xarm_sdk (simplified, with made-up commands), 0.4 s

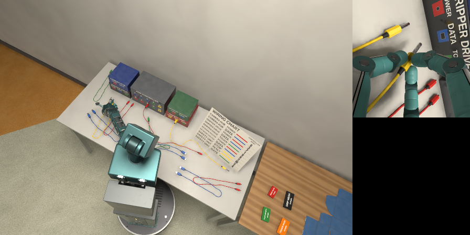R 619 380 848, 82 9 -56, 37 -83 41, 10, tips 0 -15 152, 8 5 150, -13 8 152. Base. Camera -265 -141 2449, 47 0 -88, 15 -99 8
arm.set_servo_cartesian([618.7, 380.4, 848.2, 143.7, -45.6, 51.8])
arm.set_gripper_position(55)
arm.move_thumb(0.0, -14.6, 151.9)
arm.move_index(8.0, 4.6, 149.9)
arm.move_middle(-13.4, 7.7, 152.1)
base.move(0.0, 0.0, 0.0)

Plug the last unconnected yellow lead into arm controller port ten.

arm.set_servo_cartesian([615.3, 382.0, 864.1, 140.0, -48.1, 53.9])
arm.set_gripper_position(0)
arm.move_thumb(0.0, -11.2, 150.6)
arm.move_index(7.8, 4.4, 149.6)
arm.move_middle(-9.8, 5.4, 150.5)
